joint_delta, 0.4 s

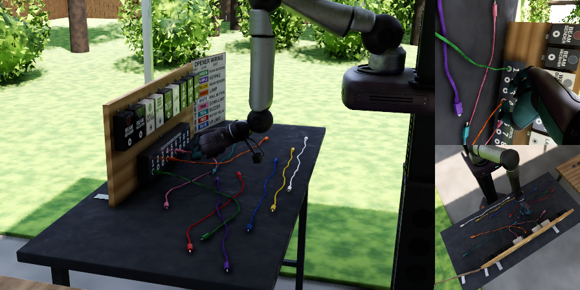R joints -14 72 9 106 23 -61 -73, 566 108 85, 54 -55 -64, 71 70 0, 8, tips 18 30 107, 18 64 107, 6 43 74, -10 40 66, -22 39 59. Torso joints 903. Base. Camera 82 1642 645, 26 -92 -31, -96 -27 0

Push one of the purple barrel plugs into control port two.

R472551547468731416486501t500500500i500499500m500500500r500500500l500500499 B500500500
